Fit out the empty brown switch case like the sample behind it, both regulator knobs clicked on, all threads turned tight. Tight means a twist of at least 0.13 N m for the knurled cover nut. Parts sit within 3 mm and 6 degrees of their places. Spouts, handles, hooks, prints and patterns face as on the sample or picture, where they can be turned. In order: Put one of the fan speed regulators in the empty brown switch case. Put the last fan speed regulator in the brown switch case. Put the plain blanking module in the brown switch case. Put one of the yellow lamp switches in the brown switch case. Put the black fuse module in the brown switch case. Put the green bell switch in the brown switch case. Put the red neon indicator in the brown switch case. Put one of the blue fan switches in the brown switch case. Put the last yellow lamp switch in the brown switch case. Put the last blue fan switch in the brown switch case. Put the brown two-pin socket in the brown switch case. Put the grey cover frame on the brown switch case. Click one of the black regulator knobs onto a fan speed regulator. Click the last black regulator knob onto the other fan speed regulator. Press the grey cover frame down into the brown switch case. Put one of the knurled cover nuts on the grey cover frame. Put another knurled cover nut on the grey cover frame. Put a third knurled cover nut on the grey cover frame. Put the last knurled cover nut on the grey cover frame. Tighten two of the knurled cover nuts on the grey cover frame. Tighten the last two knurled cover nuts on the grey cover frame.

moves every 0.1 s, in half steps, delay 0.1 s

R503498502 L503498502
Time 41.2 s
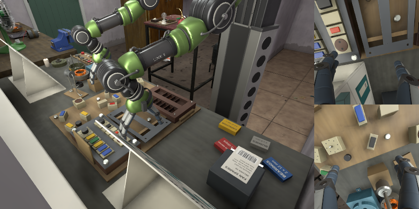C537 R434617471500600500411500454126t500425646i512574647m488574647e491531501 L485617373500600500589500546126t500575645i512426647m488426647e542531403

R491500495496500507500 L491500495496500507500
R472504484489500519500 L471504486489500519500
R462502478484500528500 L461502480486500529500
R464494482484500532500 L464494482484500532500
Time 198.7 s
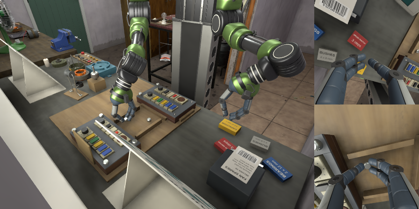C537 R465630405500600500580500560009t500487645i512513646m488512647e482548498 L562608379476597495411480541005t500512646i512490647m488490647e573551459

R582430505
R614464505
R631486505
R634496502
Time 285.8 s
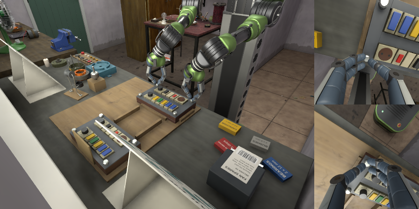C537 R499621465501600500600499497004t500489645i512510647m488511646e551546540 L538621427501600500412501548004t500511645i512489647m488490647e618546471

R500498500499372502500 L500500500499372502500
R501498498497382501500 L500500500499382502500
R500504500497412501500 L498504499499412502500
R498512499 L498512499
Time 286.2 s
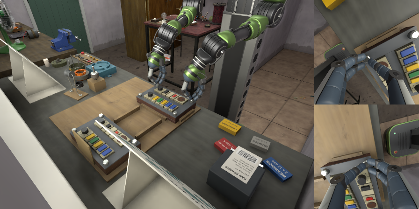C537 R500621464500600501575499566004t500489645i512510647m488511646e554549550 L538621427501600501403501475004t500511645i512489647m488490647e625549478

R499516502500508500500 L499514502497508501500
R501510503500558500500 L501510503498558499500
R501504503500594500500 L503504504500594500500
R503502504500618500500m500499500 L503502504500618500500i500501500m500499500
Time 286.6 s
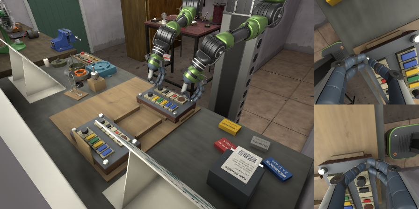C537 R499623464500600500579500561005t500489646i512510647m488511646e553549550 L538623427501600500402501481005t500512645i512489647m488491646e625549479

R500502504499632502500 L503502504501632503500
R500502504501640503500 L502500505501640503500
R500502504501642503500i500501500 L503500504502642501500t500499500m500498501
R502500505502644501500 L504500505502642501500
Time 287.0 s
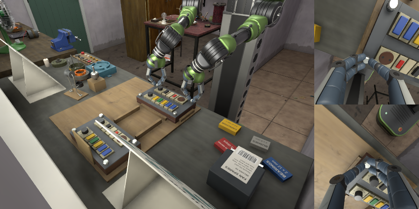C537 R499623465501600499599499489006t500488646i512510647m488511647e551546542 L538623427500600498416501554005t500512645i512490647m488491646e619547472

R502500505502644501500 L504500505503642499500
R502500505503642499500 L504500505503642499500t500498500
R502500505503642499500 L505500503504642497500
R503500504503642499500m500498501 L505500503502642497500
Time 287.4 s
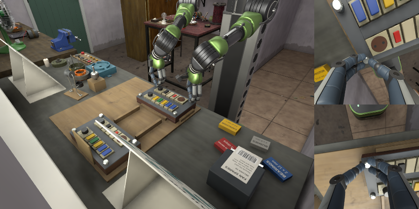C537 R500623465500600498559499419006t500488646i512510647m488511647e545540528 L538623427499600498484502599005t500512646i512490647m488490647e607540463

R504500505503642499500m500498501 L506500501502642497500
R504500505503642499500t500502500m500498500 L506500501501642498500
R504500505501642498500 L506500501501642498500t500498499
R505500503501642498500t500502499 L506500501501642498500
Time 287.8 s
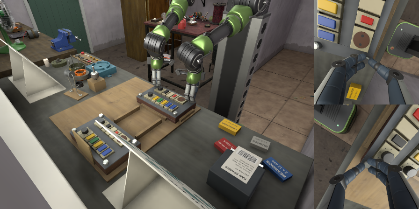C537 R500623465499600498479498402006t500488646i512510646m488510647e536531518 L539623427499600499563501578005t500512646i512490647m488489647e595532458

R503500502502642497500t500502499m500499499 L507500499499642497500t500497499
R503500502502642497500 L505500498499642497500
R503500502499642497500 L504500497499642497500
R503500502499642497500t500503499 L503500499498640499500t500498500
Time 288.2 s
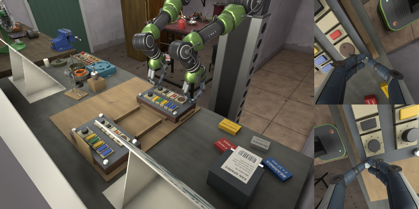C537 R500623465499600499414499450006t500488646i512510646m488510647e531530520 L539623427499600500600501506005t500511645i512490647m488489647e592532462

R503500499499642497500 L503500499497640498500m500501500
R503500499499642497500m500499499 L503502499497642498500
R503500499499642497500 L501502498497642498500
R500500500498642499500 L501502498498642499500m500501499
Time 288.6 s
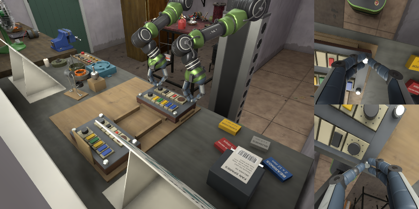C537 R500623464499600500405499530005t500488645i512510647m488510646e535539532 L539623426499600501571501430005t500511646i512489647m488489647e600539471

R500500500498642499500 L500502500498642499500
R500500500498642499500t500503500 L499502502497642501500m500502499
R499500502498638499500m500499500 L501502503497640501500t500499499i500501499
R499500502498632499500 L501502503499632502500
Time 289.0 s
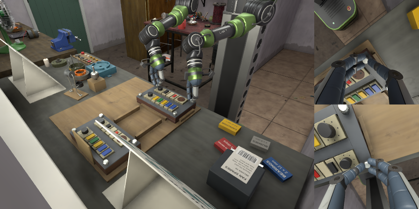C537 R500623464500600501459499591005t500488646i512511647m488510646e544546544 L538623426500600501496501400005t500511646i512489647m488489647e614546478

R499502502497622501500 L501502503499622502500
R499502502497590501500t500504499 L499500502498588503500
L500500500498550503500
Ri500499500 Li500500501
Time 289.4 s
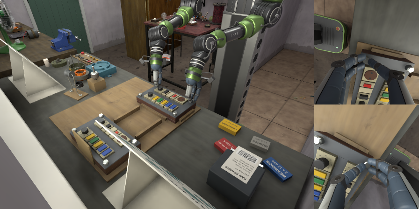C537 R500623464500600500522500598005t500489646i512511647m488510646e551549551 L538623426500600500437500423004t500512645i512490646m488490646e623549480

hold
Rt500502499 Lm500501500
Rt500502498
R503498504 L501498503
R503490504i500498499 L501490503t500499500
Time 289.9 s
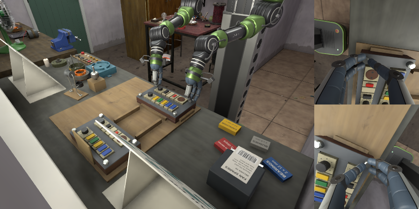C537 R500623464500600499526501597004t500490645i512511647m488511647e552549551 L538623426500600500433500426004t500511645i512490647m488490647e624549481

R503486504502486501500t500501499 L503486504501484498500
R503488502502448501500i500499500 L503486502500448500500
R503492502500412500500t500498501i500501500m500501500 L504492500500410500500m500499500
R503496502500382500500 L503496499500382500500t500501500
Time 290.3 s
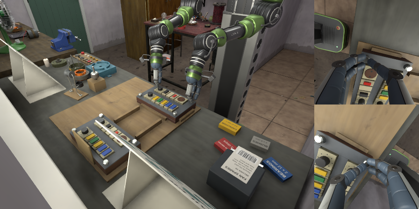C537 R500622464500600501510499600002t500491644i512509646m488510646e552549551 L538622427500600501446500416003t500510645i512490647m488490646e624549481

R502498501498368499500 L501498498498368499500
R503498499498362499500 L501498498498362499500
R503498499498360499500 L503498499498360499500
R502496501500360500500 L504496500498360499500
